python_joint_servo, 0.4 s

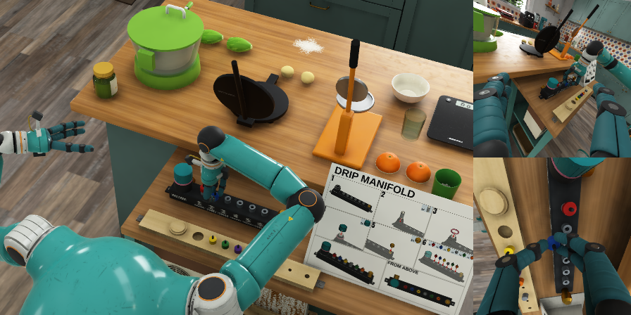R joints 122 49 -68 102 -86 97 -100, 502 -42 891, 10 0 -100, 100 0 10, 9, tips 0 -14 144, 12 11 145, -12 13 146. L joints 33 49 59 133 -72 80 -81, 407 301 1054, 65 -75 -14, -68 -65 33, 126, tips 0 75 145, 12 -74 147, -12 -74 147. Torso joints 333. Base. Camera -696 -577 2365, 66 26 -71, 40 -92 3
right.servo_j([2.123, 0.859, -1.191, 1.779, -1.505, 1.686, -1.741])
right.gripper.move(0.009)
right.move_thumb(0.000, -0.014, 0.144)
right.move_index(0.012, 0.011, 0.145)
right.move_middle(-0.012, 0.013, 0.146)
left.servo_j([0.584, 0.851, 1.030, 2.324, -1.250, 1.397, -1.413])
left.gripper.move(0.126)
left.move_thumb(0.000, 0.075, 0.145)
left.move_index(0.012, -0.074, 0.147)
left.move_middle(-0.012, -0.074, 0.147)
torso.move(0.333)
base.move(0.000, 0.000, 0.000)

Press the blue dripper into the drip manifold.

right.servo_j([2.130, 0.807, -1.200, 1.651, -1.537, 1.675, -1.827])
right.gripper.move(0.000)
right.move_thumb(0.000, 0.014, 0.129)
right.move_index(0.012, -0.010, 0.136)
right.move_middle(-0.012, -0.010, 0.135)
left.servo_j([0.584, 0.850, 1.031, 2.324, -1.249, 1.397, -1.414])
